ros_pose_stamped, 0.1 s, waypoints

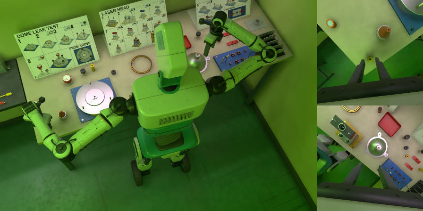R 329 -334 1112, 0 0 -100, 63 -78 0, 62. L 187 653 903, 0 -1 -100, -41 -91 0, 39. Base. Camera -540 285 2506, 39 -16 -91, -28 -96 5
right_pose: {position: {x: 0.3293, y: -0.3335, z: 1.1123}, orientation: {x: 0.943, y: 0.333, z: 0.001, w: 0.000}}
right_gripper: {position: 0.0617}
left_pose: {position: {x: 0.1868, y: 0.6528, z: 0.9028}, orientation: {x: 0.978, y: -0.207, z: 0.002, w: 0.002}}
left_gripper: {position: 0.0388}
base: {forward: 0.0000, left: 0.0000, turn_left: 0.000}

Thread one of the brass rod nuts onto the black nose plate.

right_pose: {position: {x: 0.3282, y: -0.3347, z: 1.1111}, orientation: {x: 0.944, y: 0.331, z: 0.003, w: -0.001}}
left_pose: {position: {x: 0.1873, y: 0.6519, z: 0.8908}, orientation: {x: 0.978, y: -0.208, z: 0.003, w: -0.002}}
base: {forward: -0.0006, left: 0.0000, turn_left: 0.000}
